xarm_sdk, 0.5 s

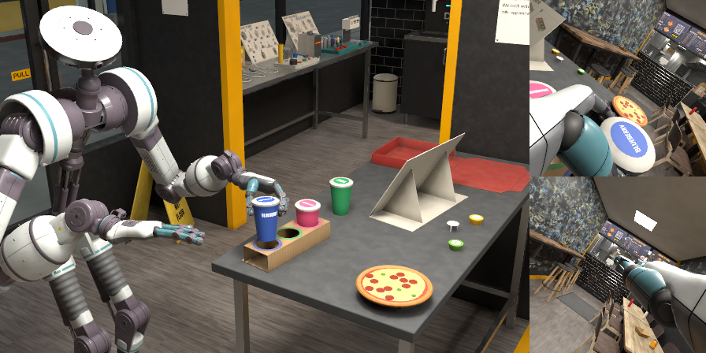R 708 -332 1099, 61 8 -79, 78 11 62, 35, tips 72 128 92, 37 177 119, 6 189 126. L 608 240 1007, 58 -68 -45, -76 -65 0, 72, tips 21 -5 154, 29 -98 154, 6 -97 154. Base. Camera 1665 -1343 1878, -52 77 -37, 83 55 -2
right.set_servo_cartesian([707.8, -331.7, 1099.1, 142.0, 0.2, 97.8])
right.set_gripper_position(252)
right.move_thumb(72.3, 127.8, 91.7)
right.move_index(37.5, 177.4, 119.4)
right.move_middle(6.5, 189.4, 125.7)
left.set_servo_cartesian([607.9, 239.7, 1006.8, 179.7, -63.2, -49.0])
left.set_gripper_position(516)
left.move_thumb(20.9, -4.8, 154.4)
left.move_index(29.4, -98.3, 154.4)
left.move_middle(5.9, -96.7, 154.0)
base.move(0.0, 0.0, 0.0)

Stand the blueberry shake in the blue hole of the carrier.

right.set_servo_cartesian([707.6, -331.9, 1099.4, 142.0, 0.2, 97.8])
right.move_thumb(73.3, 127.8, 91.6)
right.move_index(37.7, 177.0, 119.9)
right.move_middle(6.9, 190.1, 125.2)
left.set_servo_cartesian([609.5, 242.8, 1000.1, 179.7, -56.4, -51.9])
left.set_gripper_position(412)
left.move_thumb(23.5, -23.0, 155.0)
left.move_index(29.2, -85.4, 152.7)
left.move_middle(6.4, -91.0, 153.0)
base.move(0.0, 0.2, 0.0)
